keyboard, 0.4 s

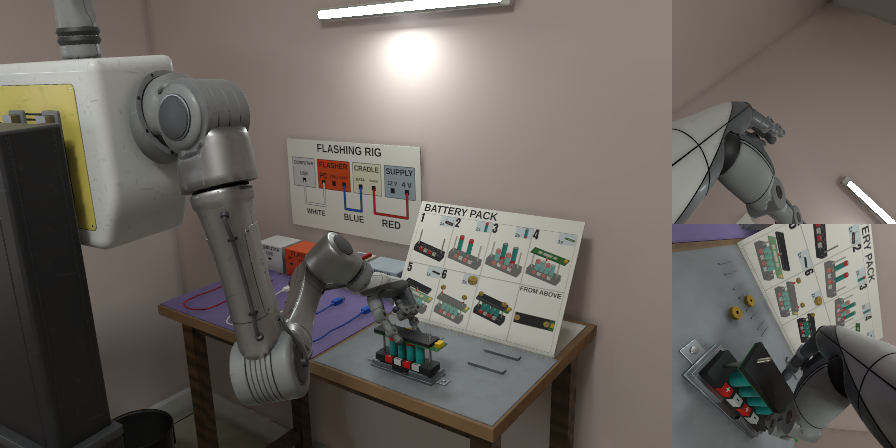R 112 575 1202, 40 85 -33, 65 -2 76, 29, tips 13 19 134, 16 82 135, 7 47 78, -11 45 67. L -432 54 1621, 92 -17 36, 39 36 -84, 104, tips 9 10 133, 25 -112 135, 7 -113 135, -11 -113 131. Base. Camera 662, -2 27 96, 100 6 0

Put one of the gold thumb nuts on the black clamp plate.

R> r20 ring 0 0 1
